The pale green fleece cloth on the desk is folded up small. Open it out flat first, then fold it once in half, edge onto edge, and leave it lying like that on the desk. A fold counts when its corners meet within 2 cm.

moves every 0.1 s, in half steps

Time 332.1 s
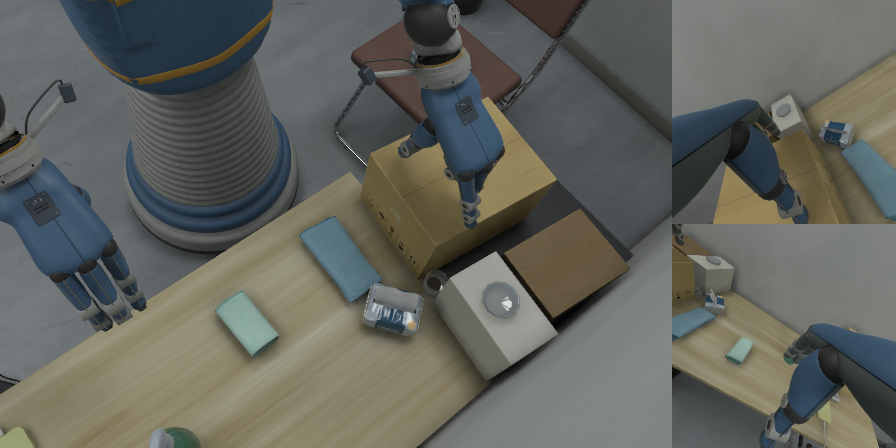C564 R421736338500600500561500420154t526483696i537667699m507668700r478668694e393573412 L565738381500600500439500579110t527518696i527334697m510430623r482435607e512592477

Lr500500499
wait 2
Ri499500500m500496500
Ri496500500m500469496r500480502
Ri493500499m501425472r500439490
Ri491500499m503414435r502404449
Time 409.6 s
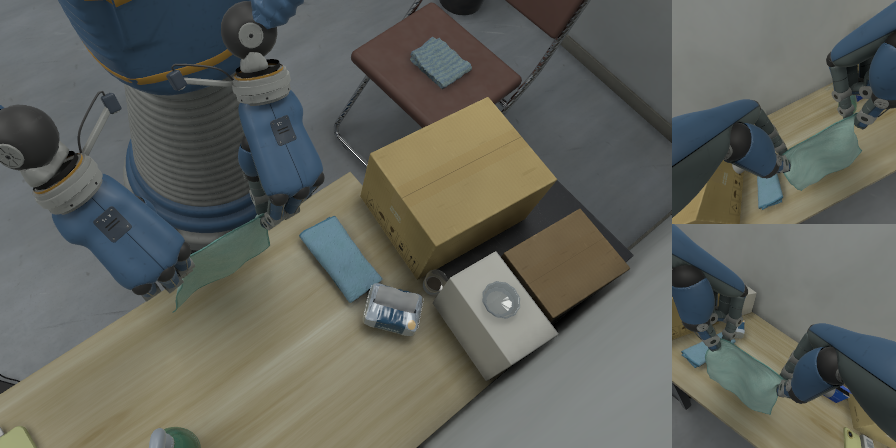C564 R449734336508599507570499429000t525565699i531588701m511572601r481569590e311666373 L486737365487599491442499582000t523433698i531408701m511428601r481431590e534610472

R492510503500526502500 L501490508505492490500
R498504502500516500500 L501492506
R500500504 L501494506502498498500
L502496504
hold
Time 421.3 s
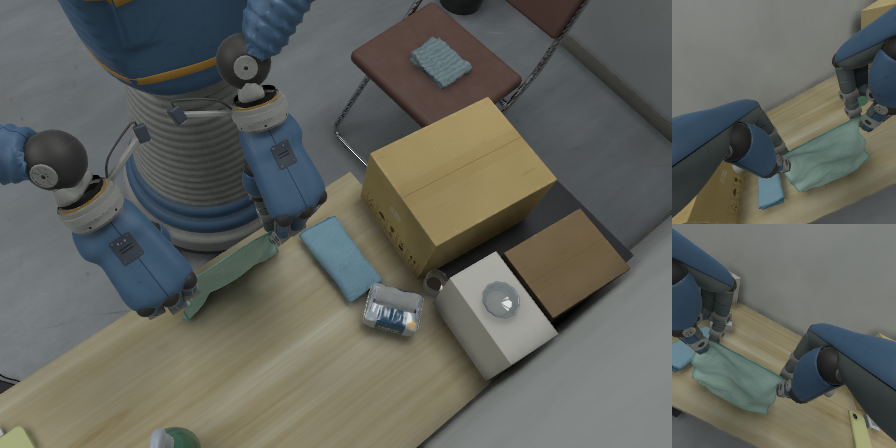C564 R451749332508599507561501421000t524565699i531588701m511572601r481569590e317670369 L489749361491599495439499579000t523432698i531408701m511428601r481431590e530618465

R538568453e552530476 L540570454
R540566450e556532475 L542566450
R542564448e562530475 L544564448
R542562446e562530477 L544562448
R544562446496502498500e562532479 L544562448
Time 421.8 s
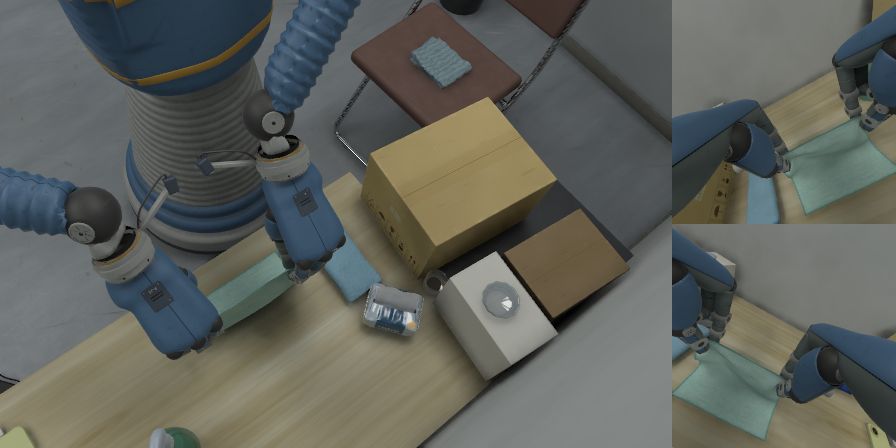C564 R460765320507599508562502421000t524565699i531588701m511572601r481569590e329675364 L499765349491600496439498580000t523432698i531408701m511428601r481431590e530634459

R544560446e565534480 L544562448
R544558448 L542560448
R542554448 L542556448
R540548450 L542548450
R538544455 L538542453
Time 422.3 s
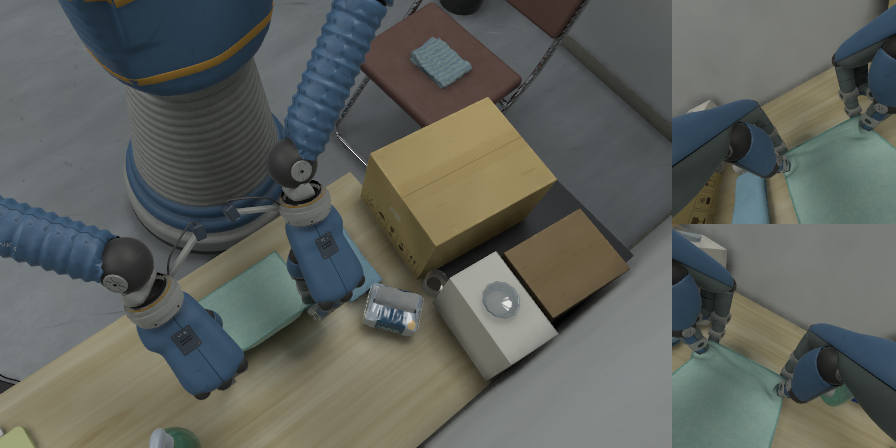C564 R470780307507599508561502421000t524565699i531588701m511572601r481569590e343681360 L508780336491599496439498580000t523432698i531408701m511428601r481431590e529651454

R533534459 L535536461
R527526466 L529528467
R518512478e534524497 L518516480
hold
hold
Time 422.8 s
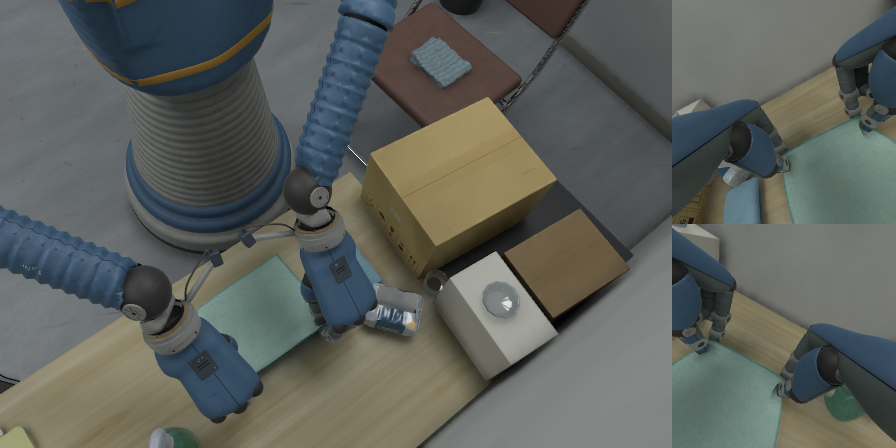C564 R476786300507599507561501421000t524565699i531588701m511572601r481569590e351685358 L514786329491599495439498579000t523432698i531408701m511428601r481431590e528661452

hold
hold
hold
hold
L500496504
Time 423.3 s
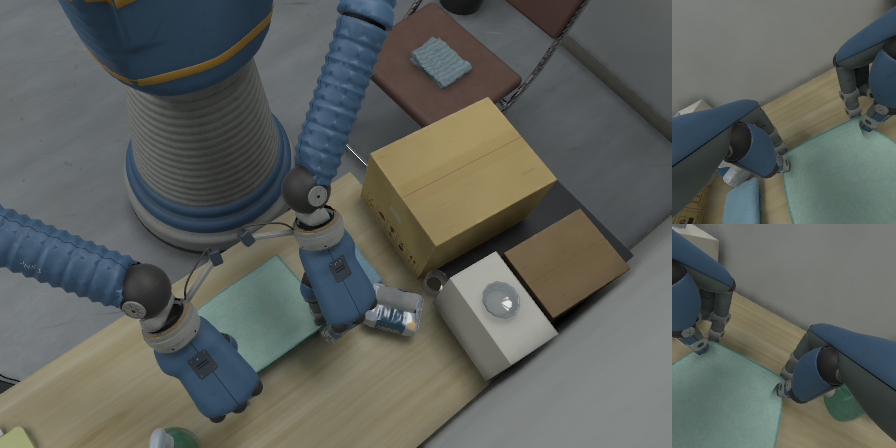C564 R476786300508599506561500421000t524565699i531588701m511572601r481569590e351685359 L514786329491599494439500579000t523432698i531408701m511428601r481431590e527661452

hold
hold
hold
hold
hold
L500496504
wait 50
Rt503519493i502480493m500500501 Lt505483494i502518494m500500501r500500501
Rt503505497i500493497m500499506r500498505 Lt504497498i500507497m500499505r500502506
Rt502486499i498511499m500498514r500499510 Lt503516500i498492499m500504510r500504512
Rt502477500i497520501m500499509r500496514 Lt504522500i498484500m500502515r500501511
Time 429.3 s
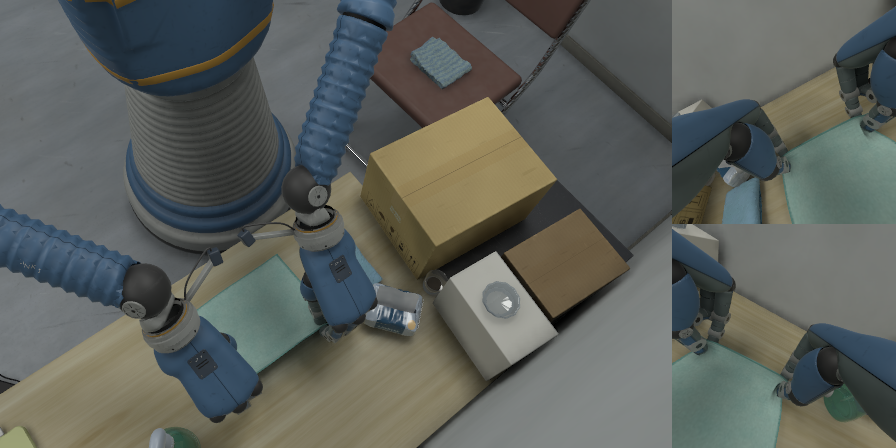C564 R476786300508599506561500421000t524562698i530589700m511570608r481567595e351685359 L514786329491599494439500579000t524436698i530408699m511429606r482434596e528661452

Rt503477500i497523500r500497511 Lt502525500i497481500r500501509
Rt501487500i499512499m500500504 Lt500514500i498490500m499499507r500501506
Rt500497500i500503499m500500504 Lt500505500m499499504
Ri500499500r500500501 Li500501500
Rm500500504 Lm500500501
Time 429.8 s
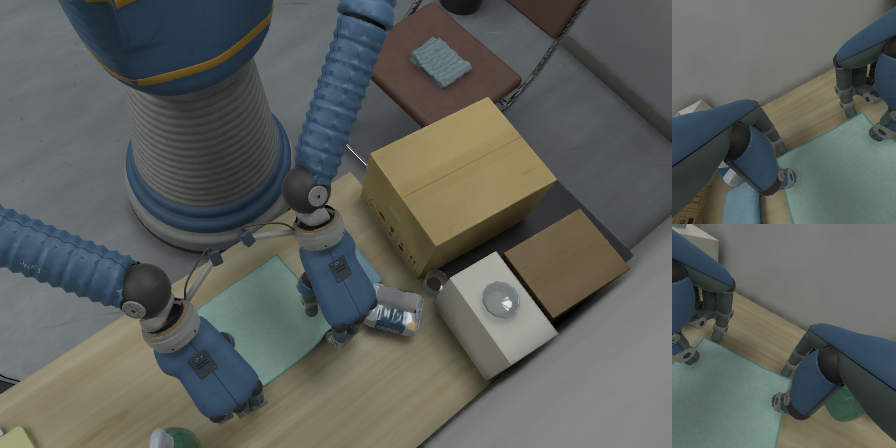C564 R476786300508599506561500421022t526541698i528609700m511570616r481564606e351685359 L514786329491599494439500579022t527459698i528391700m510430619r482436607e528661452

Li500501500
hold
hold
R498480504 L499478506
R497460508 L495460508
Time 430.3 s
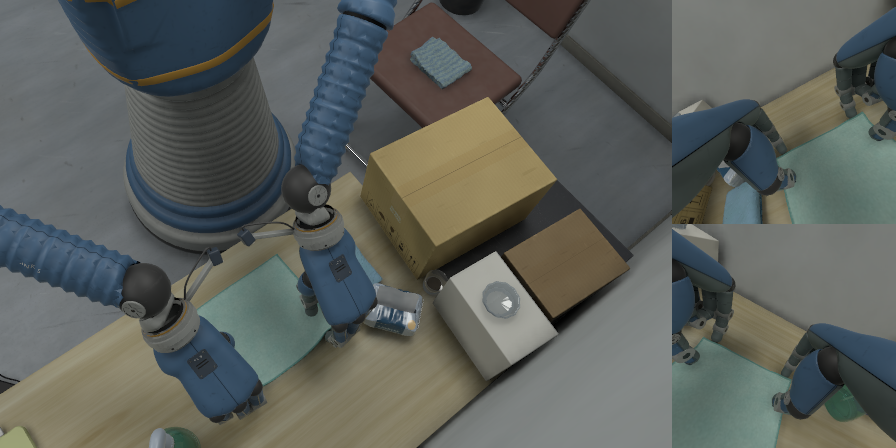C564 R476786300508599506561500421022t526542698i528609700m511570620r481564607e350685359 L514786329491599494439500579021t527458698i528392700m511430619r482436607e528660452

R488442519 L486442519
R477440534500498502500 L475440536502498498500
R458458554500496502500 L459456560
R447478567500496502500e449498512 L444476575504496498500
R449494566500496502500 L446492573
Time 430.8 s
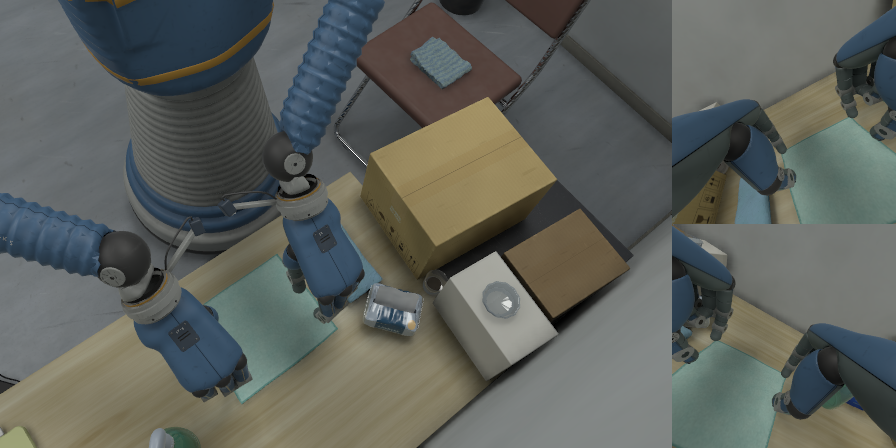C564 R468775309508600505562499421022t526542698i528609700m511570620r481565607e340679360 L506775339493599493438501578021t527458698i528392700m511430619r482436607e528646454

R462498551 L459498558504498498500
R478500530 L481500534
L493502517
hold
R500498504502498502500
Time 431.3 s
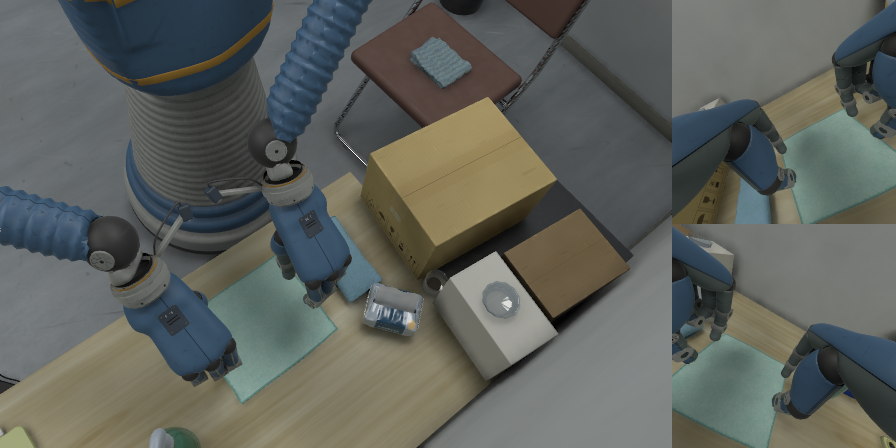C564 R464776314507600505563499422022t526542698i528609700m511570620r481565607e334680362 L502776345494600494437501578021t527458698i528392700m511430619r482436607e527642455

R500496504
hold
R500498504 L500498504
R498510504 L499510506
R499524506 L499524508
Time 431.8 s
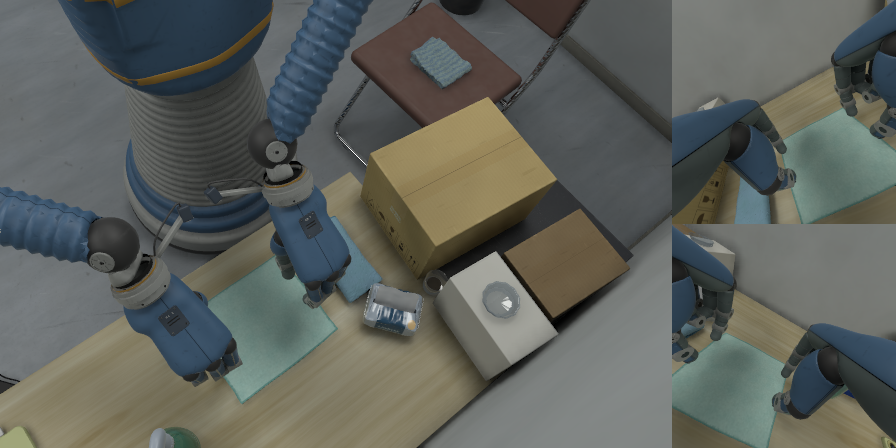C564 R464777314507600506563500422022t526542698i528609700m511570620r481565607e334679362 L502777345494600495437500578021t527458698i528392700m511430619r482436607e527642455

R497540508500500502500 L497538512500498502500
R497546510 L499546512e501550490
R499542508 L499544510e501552490
R499534506 L501534506i501500500
R500520504 L498518504m499500500
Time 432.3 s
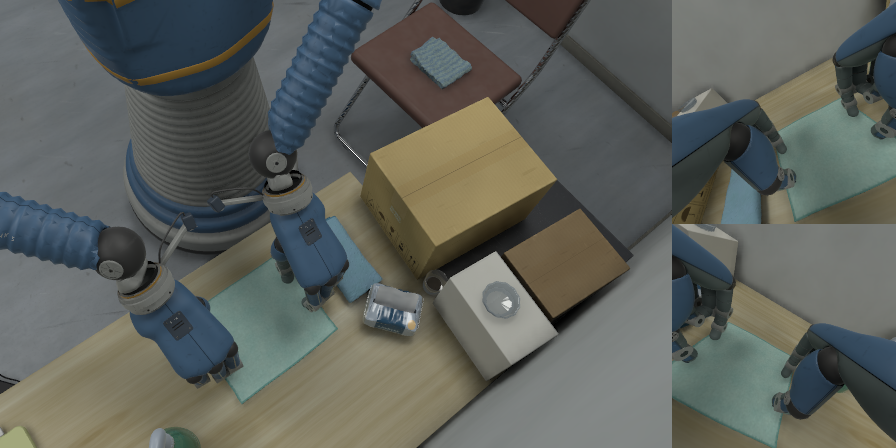C564 R463787315506600506563501423022t526542698i528609700m511570620r481565607e336683362 L502786346493600495436499577021t527458698i528392700m511430619r482436607e527649453

hold
L498498504
Li499500500
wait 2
R500500502 L500502504
R500502504 L500506504
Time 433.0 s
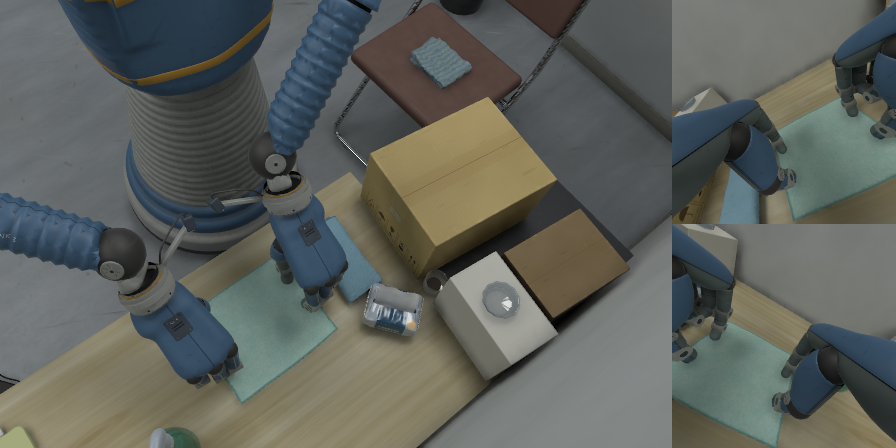C564 R464787315506600506563500422022t526542698i528608700m511570620r481565607e336683362 L501787346493600495437500577021t527458698i528392700m510430619r482436607e527650453

R500506504 L500508502
L500508502
Lm501500500
Ri499499500 L498506504t500499500i499500500
hold
hold
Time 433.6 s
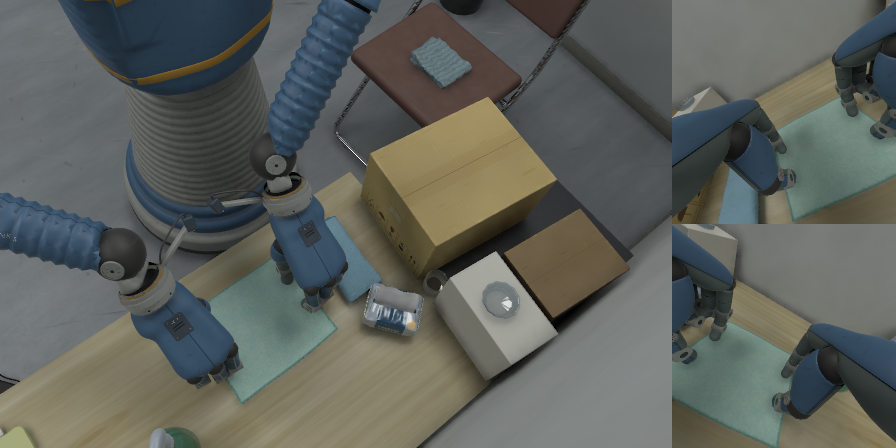C564 R464788315506600505563500422021t526541698i528607700m511570620r481565607e337684362 L501788346493600495437499577021t526459698i528392700m511430619r482436607e527651453

Ri500500499
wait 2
R498504504t501501500
Rt501505500i500498501 L500506504t500495500i500503501
Rt500506500 Lt500494500i500504500
Ri500497501 Li500505500
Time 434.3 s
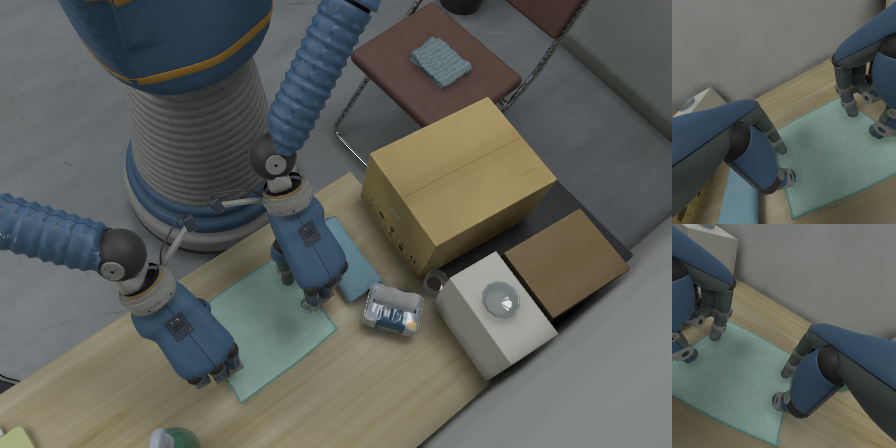C564 R464788315506600506563500423018t527545698i528607700m511570620r481565607e337684362 L501788346493600495437500577018t526456698i528393700m511430619r482436607e527651453

Rt500505500i501494500 Lt500495500i501507500
Rt500505500i501494500 Lt500495500
Rt500505500i501493500 Lt500494500i501507500
Rt500505500i501493500 L499506506t500494500i501507500
Rt500505500i501493500 Lt500494499i501507499
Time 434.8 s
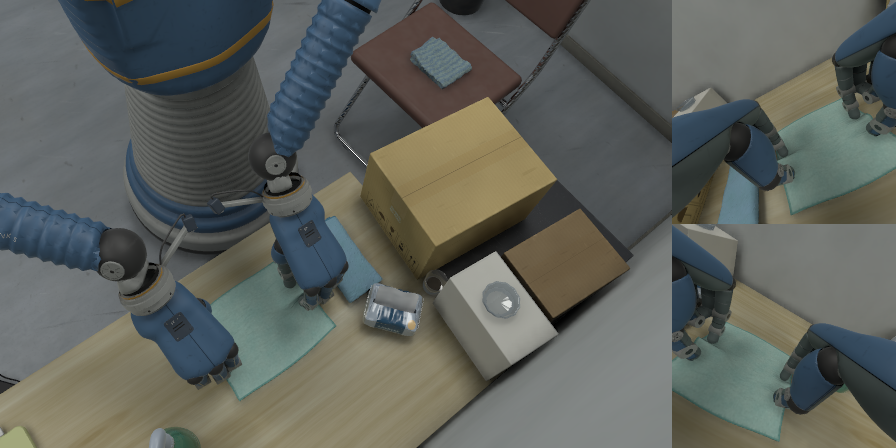C564 R464787315507600505563500422008t527551698i529600701m511570620r481565607e337684362 L501787346493600494436500577008t526450699i529401701m511430619r482436607e527651453

Rt500505500i501492500 Lt500494499i501508499
Rt500506499i501493499 Lt500494500i501507500
Rt500506499i501492499 Lt500496500
Rt500505500i501493500 Lt500495500i501506500
Lt500494500i501507500
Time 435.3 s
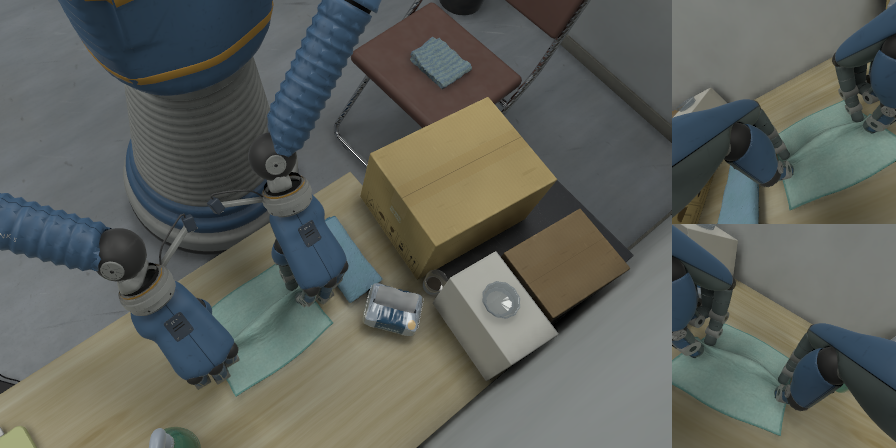C564 R464788315507600505563500422000t527558698i530589701m511570620r481565607e337684362 L501788346493600494436500577000t527443698i530410701m511430619r482436607e527651453

Rt500504500i501494500 Li501507500
Rt500506500i501492499 Lt500494499i501508498
hold
Rt500505498 Lt501489496i502514496m500500497r500500497
Rt500512496i502486496m500500496r500500497 Lt501483494i503520493m500501495r500500495
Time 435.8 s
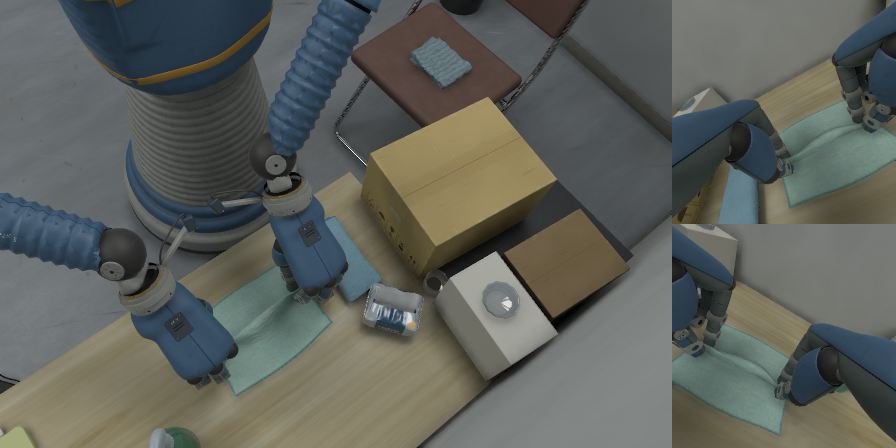C564 R464787315506600506563500422000t527560699i530587701m511570620r481565607e337684362 L501788346493600495436500577000t527441699i530413701m511430619r482436606e527651453

Rt501519494i503479493m500499495r500500495 Lt501480493i503522492m500501495r500500495
Rt501522493i503478492m500499495r500500495 Lm500500495r500500495
Rm500500495r500500495 Li504521493m500500495r500500495
Rm500500495r500500495 Lm500500495r500499495
Rm500500495r500501495 Lm500500495r500499496
